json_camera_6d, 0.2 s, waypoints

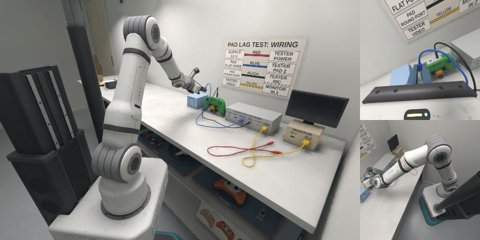R 150 -192 1027, 72 10 68, 49 62 -62, 11. Base. Camera 434, -2 -90 -43
{"arm": {"position": [0.150, -0.192, 1.027], "rotation": [0.484, -0.781, -0.394, 0.491, 0.615, -0.617], "gripper": 0.011}, "base": [0.000, 0.000, 0.000]}

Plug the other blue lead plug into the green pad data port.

{"arm": {"position": [0.187, -0.191, 1.023], "rotation": [0.303, -0.918, -0.256, 0.635, 0.395, -0.664], "gripper": 0.000}, "base": [-0.001, 0.000, 0.000]}
